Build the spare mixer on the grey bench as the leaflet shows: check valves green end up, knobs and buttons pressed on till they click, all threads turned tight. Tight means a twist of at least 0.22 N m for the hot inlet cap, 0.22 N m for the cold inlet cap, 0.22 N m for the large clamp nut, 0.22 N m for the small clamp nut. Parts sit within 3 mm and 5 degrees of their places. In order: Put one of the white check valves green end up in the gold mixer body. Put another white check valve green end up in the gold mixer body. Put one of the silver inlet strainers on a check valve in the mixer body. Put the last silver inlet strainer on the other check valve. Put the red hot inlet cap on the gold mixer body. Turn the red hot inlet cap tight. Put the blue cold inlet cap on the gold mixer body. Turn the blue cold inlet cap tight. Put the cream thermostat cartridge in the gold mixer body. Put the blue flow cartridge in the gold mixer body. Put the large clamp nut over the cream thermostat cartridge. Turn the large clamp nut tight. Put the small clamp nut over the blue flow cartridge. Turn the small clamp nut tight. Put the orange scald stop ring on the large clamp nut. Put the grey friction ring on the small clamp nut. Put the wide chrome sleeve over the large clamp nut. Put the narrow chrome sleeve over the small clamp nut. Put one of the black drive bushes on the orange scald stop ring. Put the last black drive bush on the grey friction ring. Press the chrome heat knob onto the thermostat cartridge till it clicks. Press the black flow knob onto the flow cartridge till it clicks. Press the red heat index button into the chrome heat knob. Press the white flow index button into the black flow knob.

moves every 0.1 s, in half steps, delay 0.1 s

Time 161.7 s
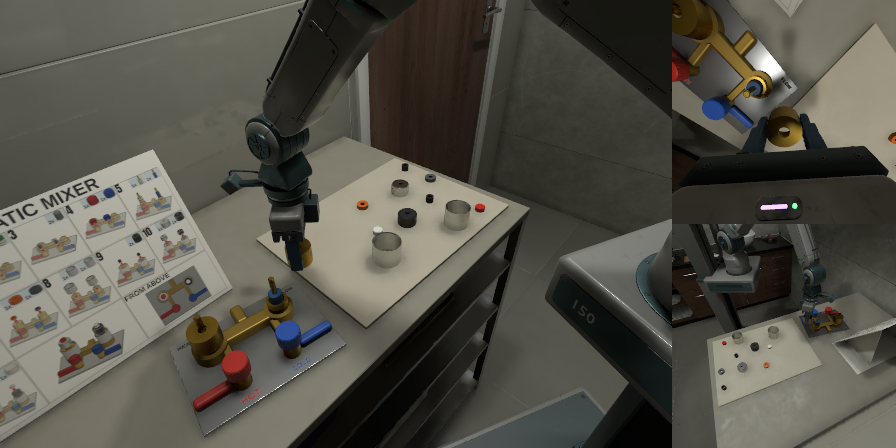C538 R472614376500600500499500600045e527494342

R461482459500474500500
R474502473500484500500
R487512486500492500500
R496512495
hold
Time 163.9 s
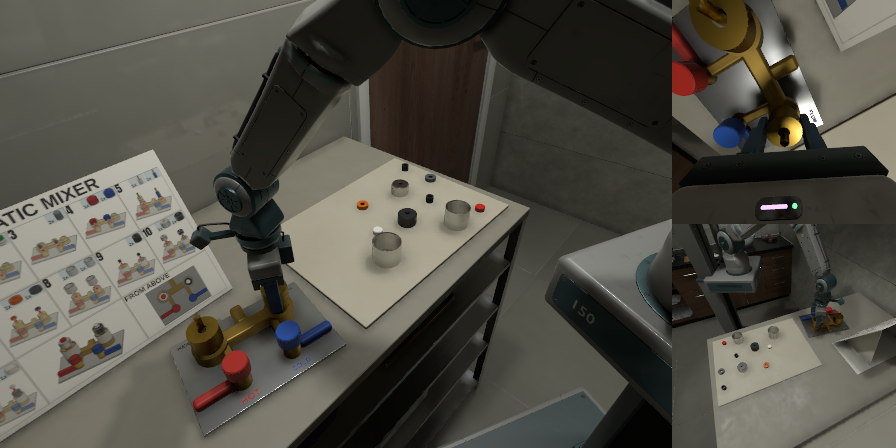C538 R462628366500600500479500598045e518506339

hold
hold
R500502500500508500505
R500502500500522500500
R500504500500558500500
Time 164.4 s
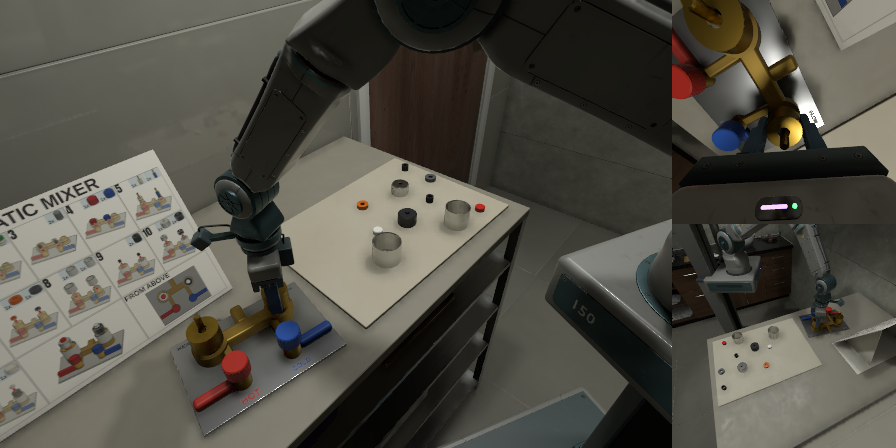C538 R462629366500600500483500598045e518507339

R500504500500592500500
R500504500500610500500
R502504499500614500500
R501504497498616501500
R501504497497616499500
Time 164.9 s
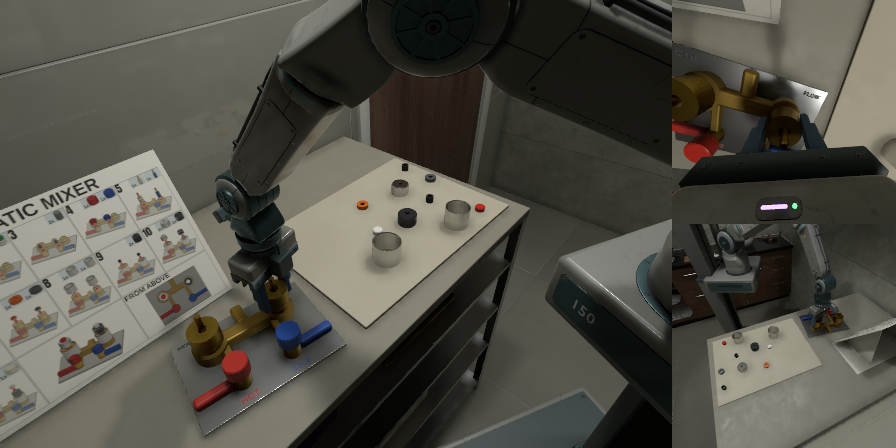C538 R462629366500600501563500578045e516508331

R501504497497616499500
R501504497498616501500
R499504498498616501500e489524459
R498504496498616501500
R498504496498614501500
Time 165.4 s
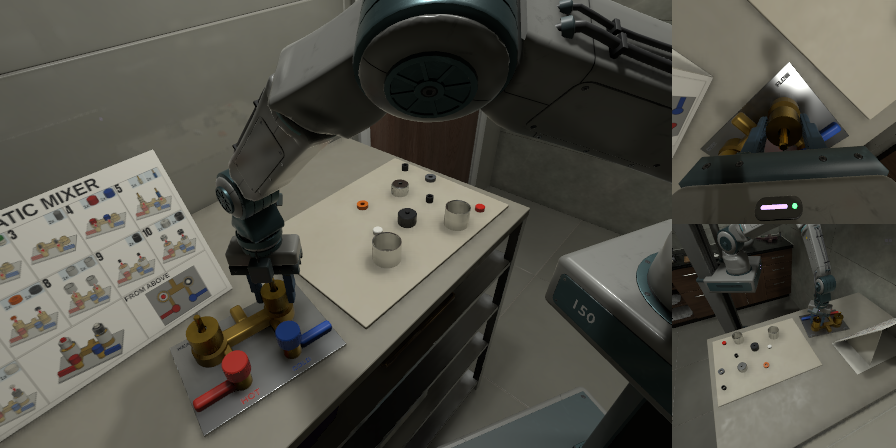C538 R463629366500600500599500485045e514513322

R498504496498614501500
R498504496498616501500
R496504497498616501500
R497504499497616499500
R497504499498608501500
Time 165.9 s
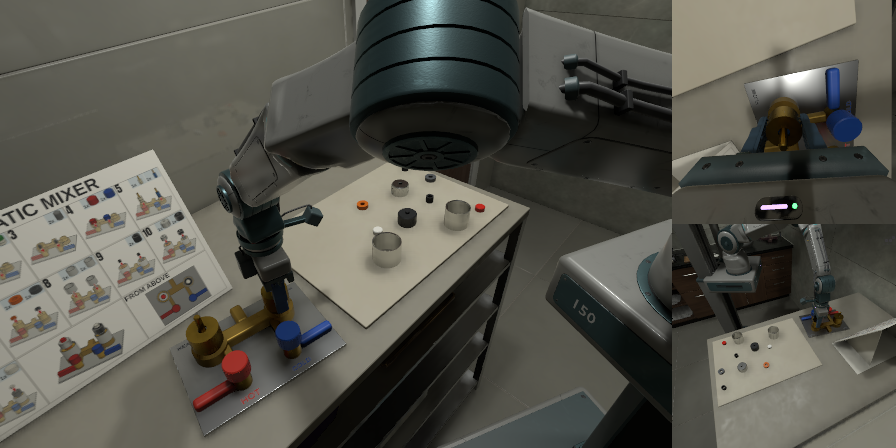C538 R463629366500600500537500407045e512519313

R497504499500570500500
hold
hold
hold
R497504499500492500514
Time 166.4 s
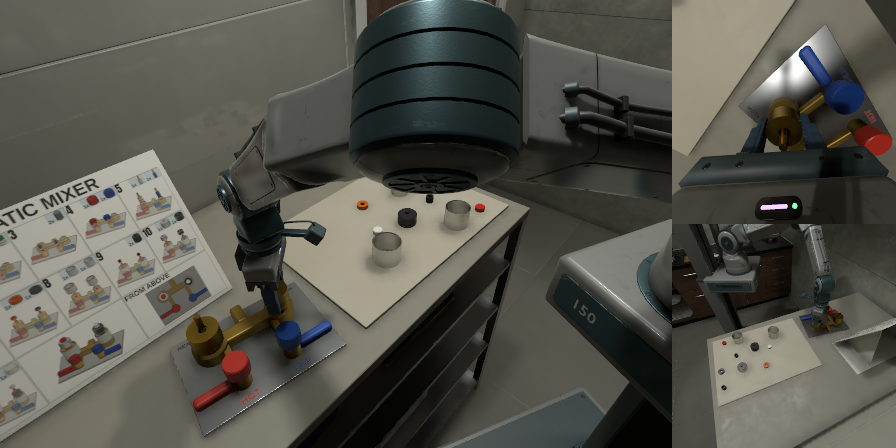C538 R463629366500600500497500400045e512521310

R497504499500480500500e498504501
R497504499500444500500
R497504499500408500500
R497504499500390500500
R497500499500388500500
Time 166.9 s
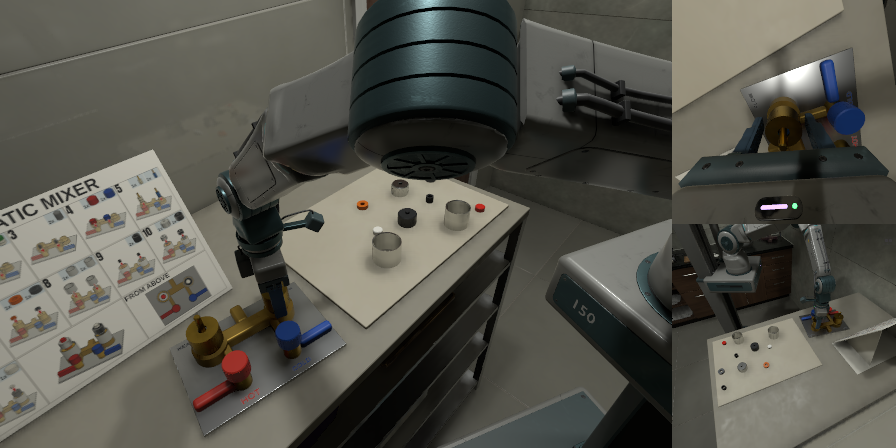C538 R462629366500600500543500410059e512520312

R499496498501388502500e506478526
R500498500501388502500
R500500500500388500500
R500500500500388500500
R500498500500388500500
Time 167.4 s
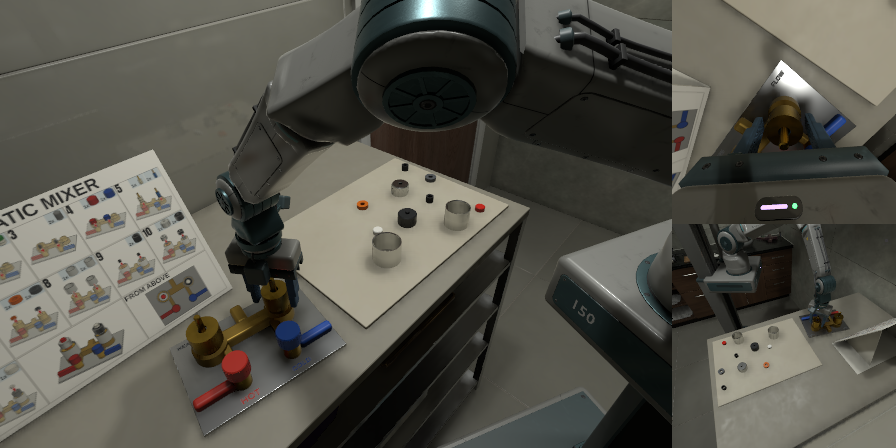C538 R462629366500600500599500490059e513514320

R500498500503388501500
R500500500501388502500
R500500500500388500500
R501500502502388499500e507488532
R500498500502388499500
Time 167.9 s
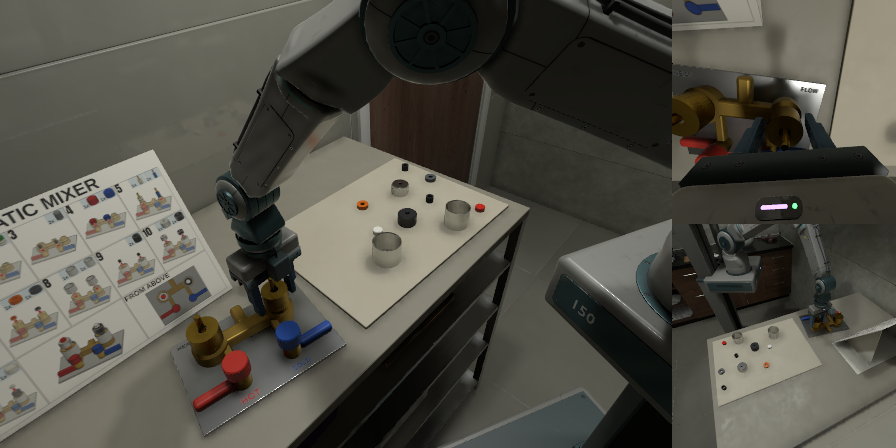C538 R462629366500600500561500579059e516509330

R500500500500388500500
R500500500500388500500
R500500500501388502500
R499498498501388502500
R500498500500390500500
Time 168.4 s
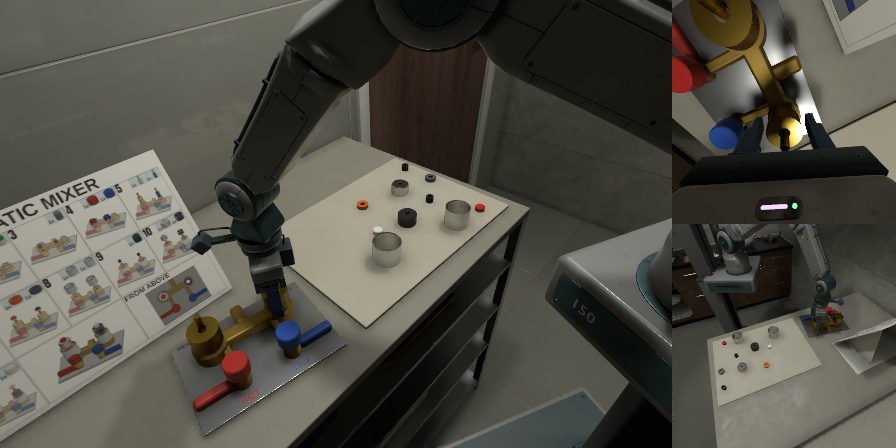C538 R462629366500600500464500593059e518507340

R501500502502390499500
R501500502502388499500e508500531
R500500500500388500500
R499500498500388500500
R500500500501388502500
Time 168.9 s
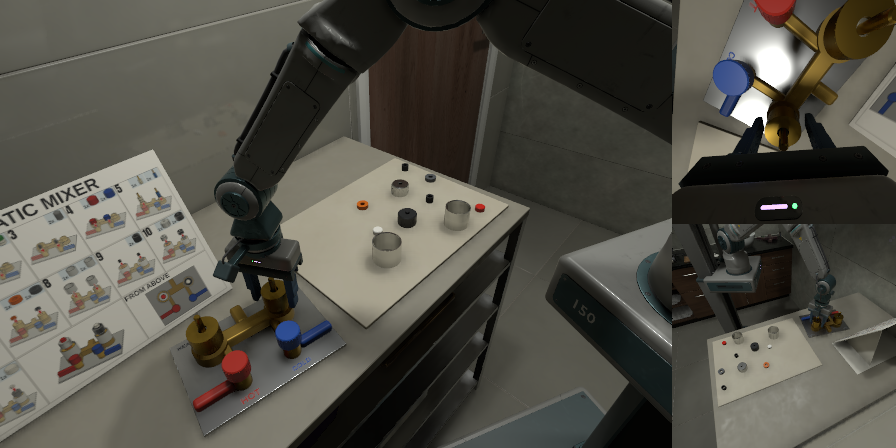C538 R462629366500600500402500519059e521506350

R500500500501388502500
R500500500500390500500
R500500500502390499500
R500500500501396502500
R500498500500434500500
